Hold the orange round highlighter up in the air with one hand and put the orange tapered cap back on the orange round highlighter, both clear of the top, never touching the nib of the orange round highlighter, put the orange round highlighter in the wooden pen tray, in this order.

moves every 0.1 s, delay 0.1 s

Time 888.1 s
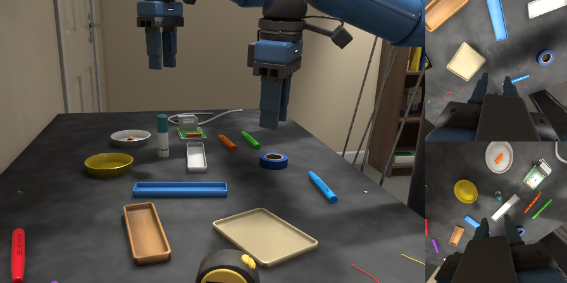C517 R469524471501600500560499580036e538481507 L522538416497600508548494588036e600498425

R483504520500518501500 L491500552502514502500
R483504520500518500500 L490500552503514502500
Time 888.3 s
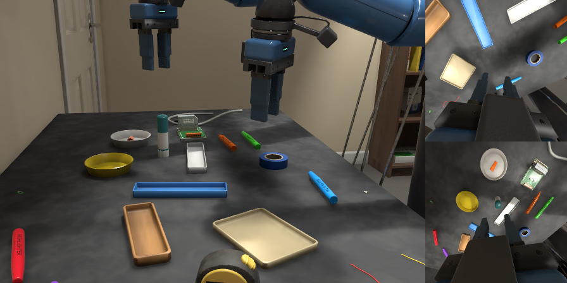C517 R465525476500600500571500571036e537480509 L520538427497600509557494582036e599498425

R482504519500518500500 L490500552503515502500
R482505520500518500500 L490500552502515502500
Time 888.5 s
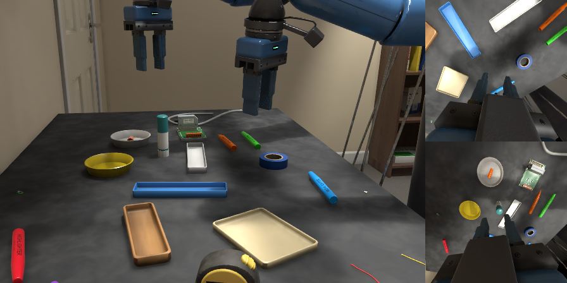C517 R461526480501600500580500560036e534478510 L518539439497599511566494575036e597498425

R483505520500518500500 L490500551502515503500
R483505520500518501500 L490500551503515503500
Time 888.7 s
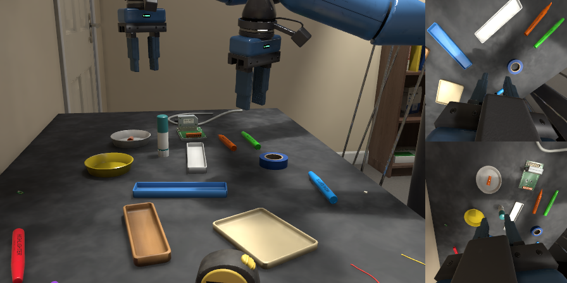C517 R457527485501600500587499548036e532477512 L515539450496599512574495567036e594497426

R483506519500518501500 L490499552503514503500
R483508519500518500500 L490499553502514503500
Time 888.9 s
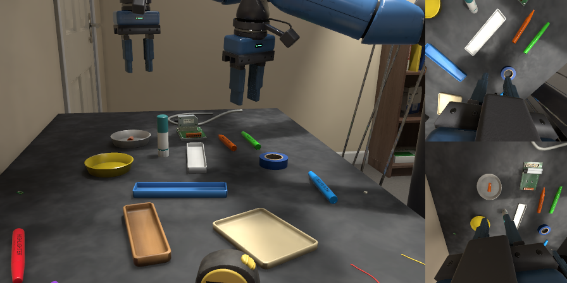C517 R453529489500600500593500536036e529476513 L513539462495599514581495558036e590497428

R483509519500517500500 L490500552502515503500
R485511518500517501500 L490500551502515503500
